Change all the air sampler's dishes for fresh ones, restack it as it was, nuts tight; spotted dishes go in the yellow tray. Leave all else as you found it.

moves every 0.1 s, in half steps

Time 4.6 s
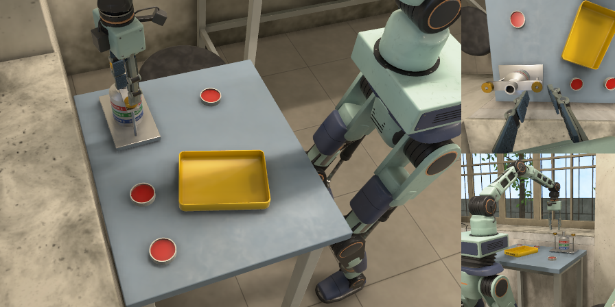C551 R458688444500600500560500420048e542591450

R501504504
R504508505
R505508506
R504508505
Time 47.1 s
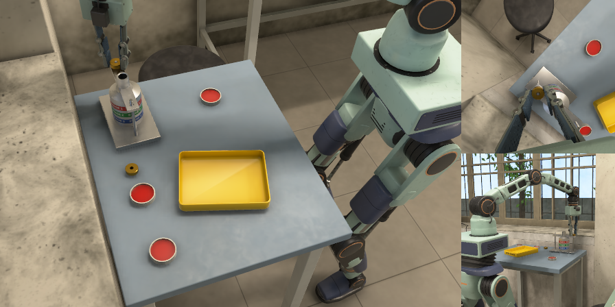C551 R446696477500600500600500492029e531605472

R500500500500394500500
R500500500500396500500
R500500500502394499500
R498500501502394499500
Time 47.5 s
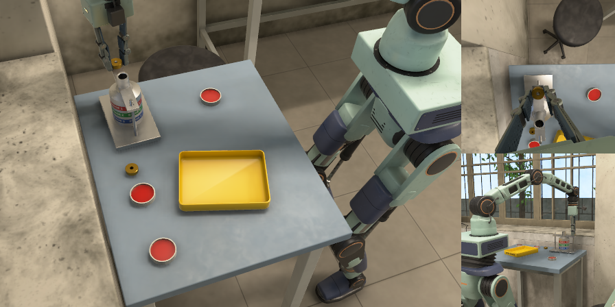C551 R446696477499600500582500558029e531604475

R498500501500394497500
R498500501500394497500
R498500501502394499500
R498500501501396502500
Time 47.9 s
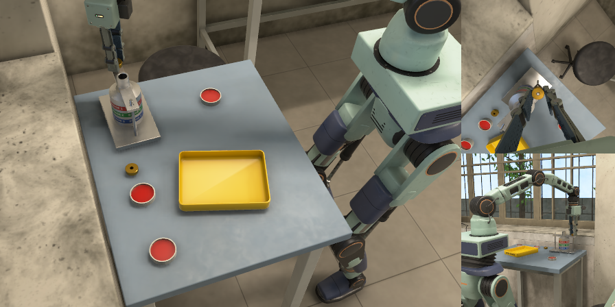C551 R446696477500600500505500600029e531605479

R498500501501394502500e500502524
R498500501502394499500
R497500500502394499500
R500500500501394502500
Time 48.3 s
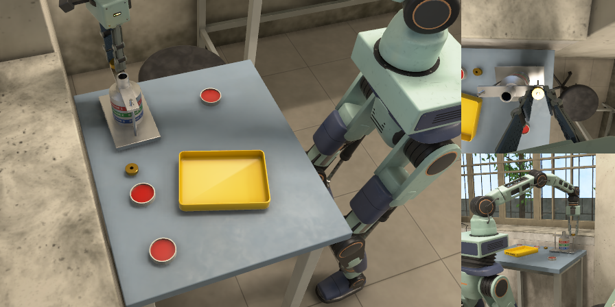C551 R446696477501600500431500573029e531607483

R500500500501394502500
R500500500500394500500
R500500500500396500500
R500500500500396500500
